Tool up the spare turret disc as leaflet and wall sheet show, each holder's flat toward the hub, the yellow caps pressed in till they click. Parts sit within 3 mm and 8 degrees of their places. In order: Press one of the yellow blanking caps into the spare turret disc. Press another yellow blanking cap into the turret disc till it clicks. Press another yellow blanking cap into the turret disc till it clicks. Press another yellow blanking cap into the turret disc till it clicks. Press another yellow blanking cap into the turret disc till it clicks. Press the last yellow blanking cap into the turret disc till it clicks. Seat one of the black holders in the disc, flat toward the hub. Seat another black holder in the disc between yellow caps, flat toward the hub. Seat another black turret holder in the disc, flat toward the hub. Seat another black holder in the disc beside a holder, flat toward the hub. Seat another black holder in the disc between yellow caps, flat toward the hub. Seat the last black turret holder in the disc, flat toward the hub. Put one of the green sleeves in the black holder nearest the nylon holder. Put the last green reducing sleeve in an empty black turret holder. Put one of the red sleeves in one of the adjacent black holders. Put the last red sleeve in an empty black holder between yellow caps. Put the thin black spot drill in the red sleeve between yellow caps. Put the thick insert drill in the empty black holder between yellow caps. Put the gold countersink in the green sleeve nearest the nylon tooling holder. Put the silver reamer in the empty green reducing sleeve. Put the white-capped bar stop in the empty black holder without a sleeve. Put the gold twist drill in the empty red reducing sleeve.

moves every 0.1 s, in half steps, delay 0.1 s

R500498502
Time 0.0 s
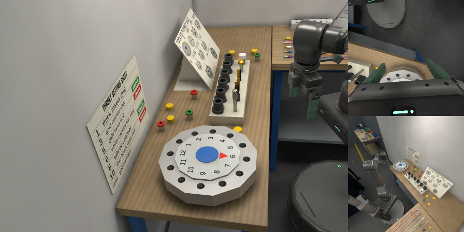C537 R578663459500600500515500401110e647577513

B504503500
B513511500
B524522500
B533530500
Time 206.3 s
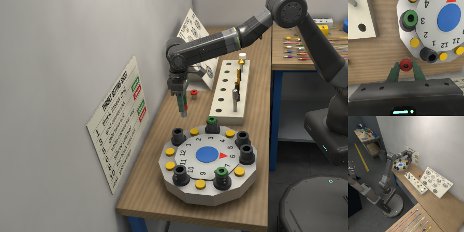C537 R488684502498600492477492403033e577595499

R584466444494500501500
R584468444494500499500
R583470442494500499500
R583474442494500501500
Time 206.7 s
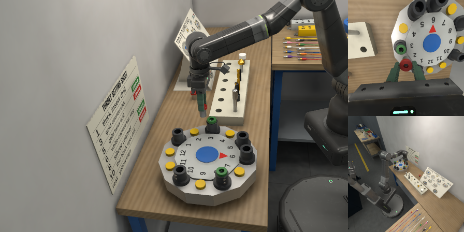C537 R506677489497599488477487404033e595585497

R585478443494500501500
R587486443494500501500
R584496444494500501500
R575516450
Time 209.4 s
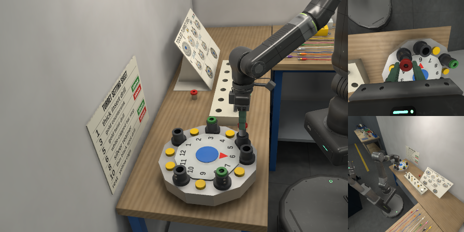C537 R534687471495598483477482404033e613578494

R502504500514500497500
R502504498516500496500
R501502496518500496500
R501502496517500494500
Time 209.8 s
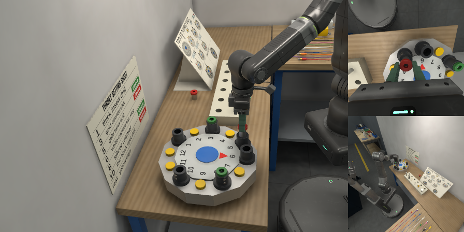C537 R534688470498600495477495403033e611579491

R499502496514500497500
R500500498508500498500
hold
R502498500500500502500
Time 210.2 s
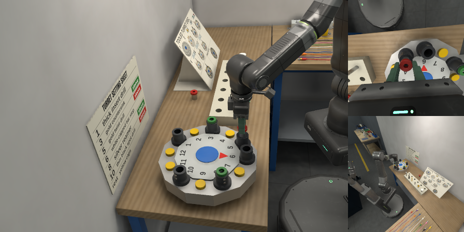C537 R534689469500600500476500403033e609580489

hold
hold
R502512502
R502526502
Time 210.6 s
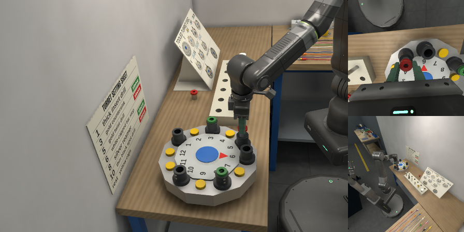C537 R534690469499600500477500403033e609580489

R500530500
R500524500
R502512502
hold
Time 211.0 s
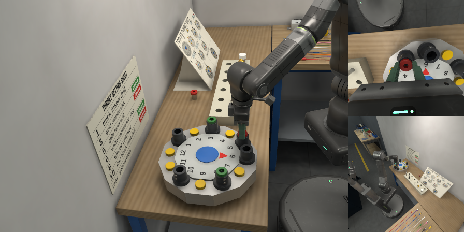C537 R534695469499600500477500403033e606581488

hold
R502502500500500498512
hold
R502500500
hold
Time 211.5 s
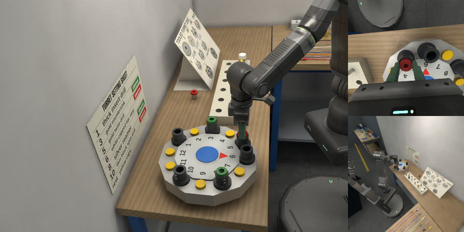C537 R534695469500600500477500403039e606581488

R502498502
R502496502
R502488502
R501476504
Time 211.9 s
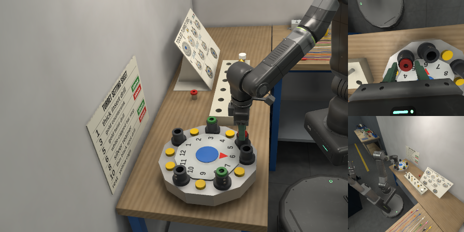C537 R534694469500600500477500403045e607581488

R494460518500494500500
R488450538500488500507
R478460565502484498500
R470480585503480497500
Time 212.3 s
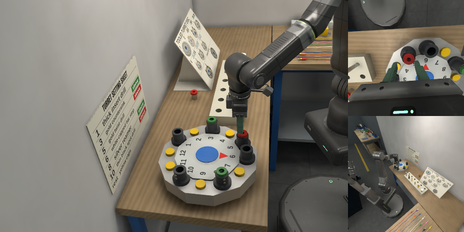C537 R531685477500600501484501401045e609580492

R466496594503478497500
R467506596503478495500
R466514594501478496500
R468518594502478498500
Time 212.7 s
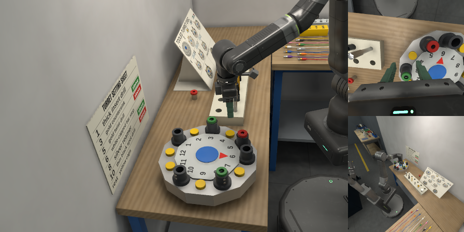C537 R524685496503600502499502400052e602582497

R468518594503478497500
R468518592503476497500
R468518592502476498500
R468518592502478498500
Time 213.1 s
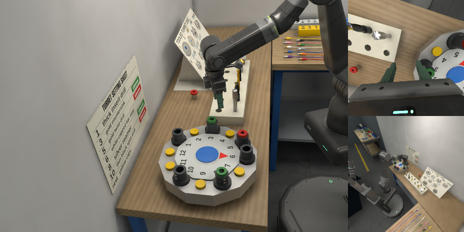C537 R516690516505600504517503402052e592586503

R468518592503478497500
R468518592503478495500
R468518594501478496500
R468520594502478498500
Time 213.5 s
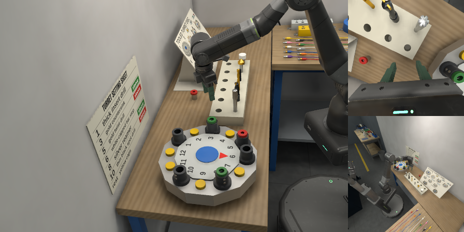C537 R509694537508600505534502406052e581593512

R470520591502478498500
R469518589501478496500
R467520590501478496500
R469524589501478496500
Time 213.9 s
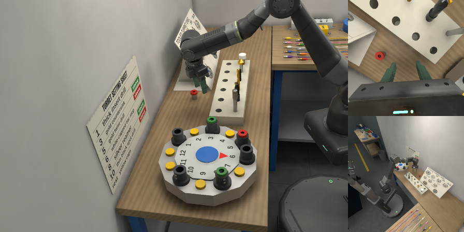C537 R500699560510599507551501414052e571602522

R471528580502482498500
R477530569502486498500
R484532547502490500500
R492532527
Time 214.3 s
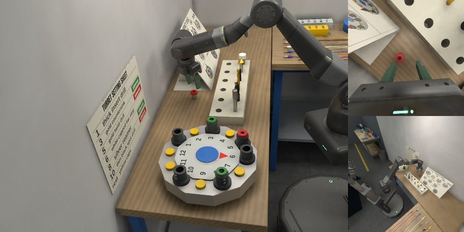C537 R495705574512599508560500420052e563612530

R498518509
R502504502500500500500
hold
hold
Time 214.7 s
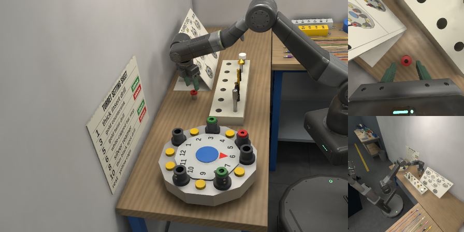C537 R494709577512599509561500421052e562614531

R502498498
hold
R501496496
R503496495
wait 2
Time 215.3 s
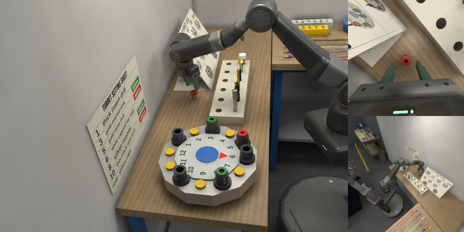C537 R494709576512599509561500421052e562613531

hold
R504516501
R505532503502500500500
R505536503
R504528499500500500466
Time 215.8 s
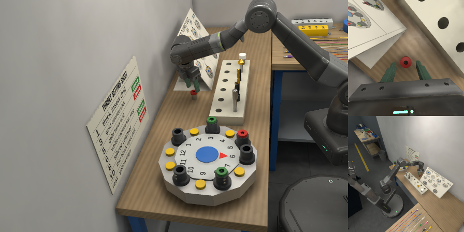C537 R495714577512599509561500421052e560615531

R503516497
R502506498
hold
hold
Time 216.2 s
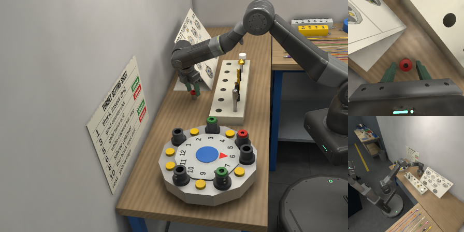C537 R495717577512599509561500421033e559617532

hold
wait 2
R502490500
R501480496
R499462478500498502500
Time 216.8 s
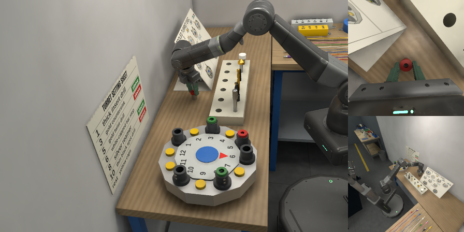C537 R495716577512599509561500421033e560616531

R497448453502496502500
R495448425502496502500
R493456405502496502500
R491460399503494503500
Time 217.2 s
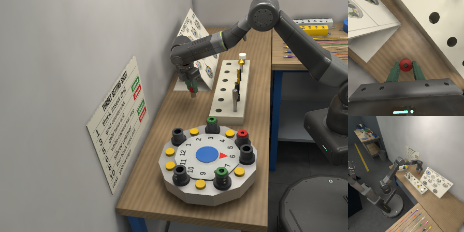C537 R493706562510599511564502423033e564608522

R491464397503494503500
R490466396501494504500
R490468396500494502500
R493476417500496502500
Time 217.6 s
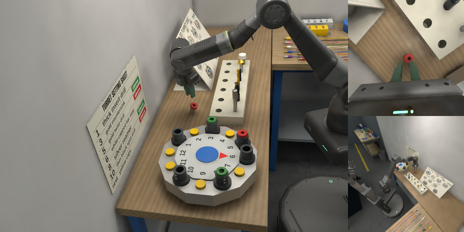C537 R491699542507599513567505426018e568603510

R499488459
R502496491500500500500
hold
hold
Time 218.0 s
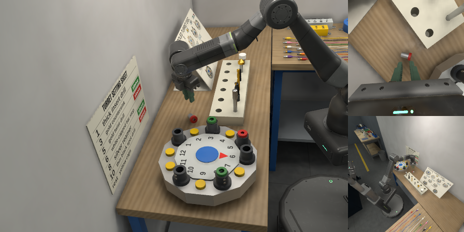C537 R490697534507599514568506426018e569602507

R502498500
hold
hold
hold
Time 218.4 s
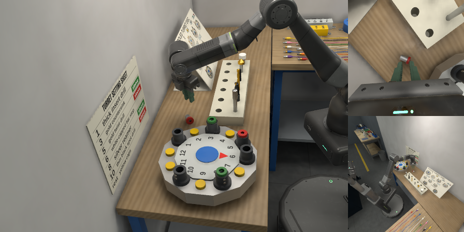C537 R490697534507599514568506426018e569602507

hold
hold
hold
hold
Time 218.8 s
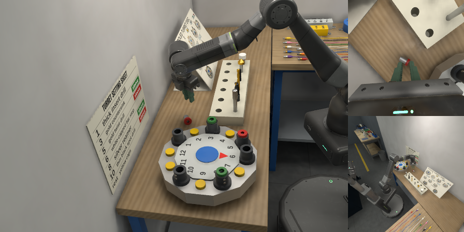C537 R490697534507599514568506426018e569602507

hold
R499508494504484501534
R494516491508470500500
R494516491508466498500
